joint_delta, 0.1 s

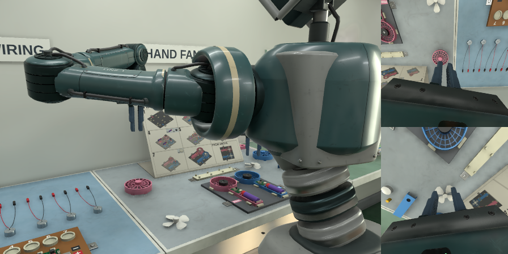R joints 93 30 -109 84 -85 73 -104, 517 -150 71, 0 1 -100, 40 91 0, 32. L joints 106 73 -92 117 100 -99 44, 380 328 232, 1 0 -100, 0 100 0, 12. Torso joints 385. Base. Camera -486 440 417, 93 -30 -21, -31 -95 1

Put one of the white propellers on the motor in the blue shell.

R486495504434504499457500
